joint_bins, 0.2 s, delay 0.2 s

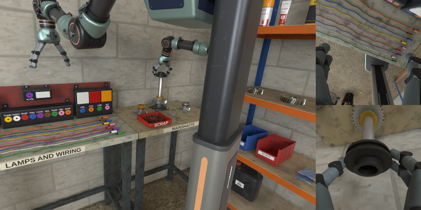R joints 1 44 99 28 -78 -51, 500 -504 254, 33 -23 -91, 53 84 -2, 73, tips 0 -46 146, 12 44 147, -12 44 147. L joints 42 -7 73 -5 -115 92, 607 185 340, 0 0 -100, 0 -100 0, 126, tips 0 75 145, 12 -74 147, -12 -74 147. Torso joints 918. Base. Camera -284 598 449, 56 -77 -30, -80 -60 6

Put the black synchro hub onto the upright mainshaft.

128 120 118 121 136 123 119 128 128 128 128 128 128 128 128 128 128 128 128 128 128 128 255 128 128 128 128 128 128 128 128 128 128 128 128 128
